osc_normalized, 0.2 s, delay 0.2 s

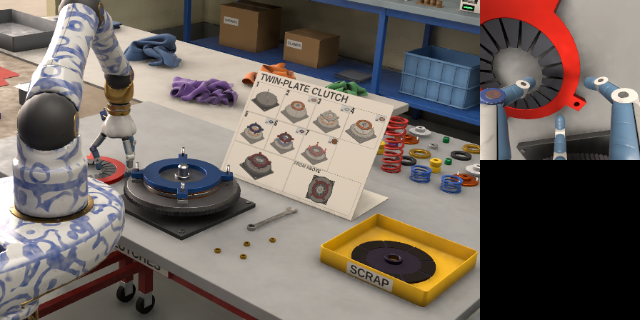R 506 327 23, -1 0 -100, 72 -69 -1, 85, tips 0 -51 146, 44 25 146, -44 25 147. Base. Camera -734 -1134 822, 71 60 -37, 66 -75 6

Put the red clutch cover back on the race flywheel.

[0.002, 0.001, -0.001, 0.000, 0.000, 0.000, -0.21, 0.000, 0.000, 0.000, 0.000, 0.000, 0.000, -0.008, 0.004, 0.000, 0.000, 0.000, 0.000]
